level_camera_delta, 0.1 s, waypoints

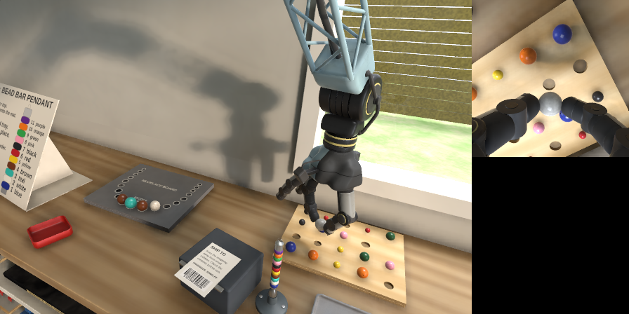R 204 397 506, -1 100 1, -48 -1 88, 21, tips 0 -23 176, 30 111 167, 0 21 178, -30 111 168. Camera 480, 2 44 90, 100 -3 0

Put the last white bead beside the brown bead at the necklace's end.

R481498505500500500485t500504499i500500500m500495498r500501499
